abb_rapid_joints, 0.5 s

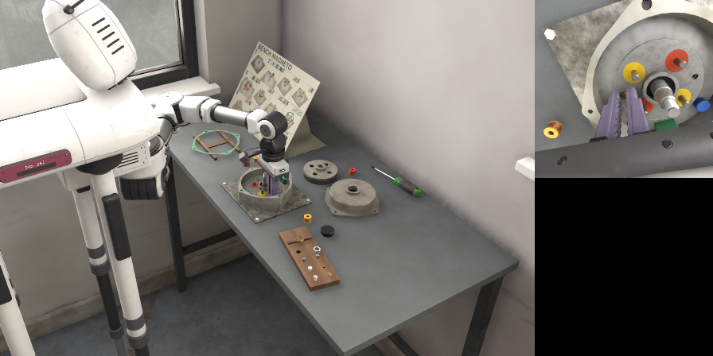R joints -60 90 81 127 84 97 116, 620 -24 41, 0 0 -100, 7 100 0, 9. Torso joints 579. Base. Camera -118 -1211 1065, 42 70 -57, 85 -52 0
MoveAbsJ [-59.6,90.4,81.0,127.0,84.3,97.0,116.1], vmax, fine, tool0;
g_MoveTo 8.7;
Set_torso [579.1];
Set_base [0.0,0.0,0.0];

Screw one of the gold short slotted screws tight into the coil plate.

MoveAbsJ [-59.7,90.3,81.0,127.2,84.3,97.0,118.5], vmax, fine, tool0;
g_MoveTo 23.7;
